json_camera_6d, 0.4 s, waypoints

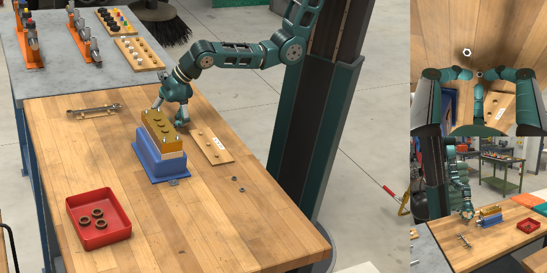R -95 -42 1481, -9 83 55, 99 3 11, 24, tips 0 -21 137, 18 10 136, -17 10 136. Base. Camera 807, 9 -83 -55
{"arm": {"position": [-0.095, -0.042, 1.481], "rotation": [-0.071, -0.561, 0.825, 0.994, 0.031, 0.107], "gripper": 0.024, "thumb": [0.000, -0.021, 0.137], "index": [0.018, 0.010, 0.136], "middle": [-0.017, 0.010, 0.136]}, "base": [0.000, 0.000, 0.000]}

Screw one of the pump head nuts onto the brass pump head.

{"arm": {"position": [-0.095, -0.028, 1.491], "rotation": [-0.071, -0.561, 0.825, 0.994, 0.030, 0.106], "gripper": 0.024, "thumb": [0.000, -0.021, 0.137], "index": [0.018, 0.010, 0.137], "middle": [-0.018, 0.010, 0.136]}, "base": [0.000, 0.000, 0.000]}
